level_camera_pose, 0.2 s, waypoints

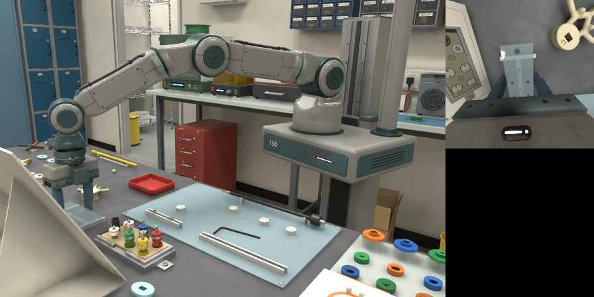R -337 370 769, 0 100 0, 62 0 78, 57. Camera 385, 0 27 96, 100 -2 0
R416592442500600500562500578057

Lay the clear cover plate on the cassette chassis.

R416590442499600500561500579047
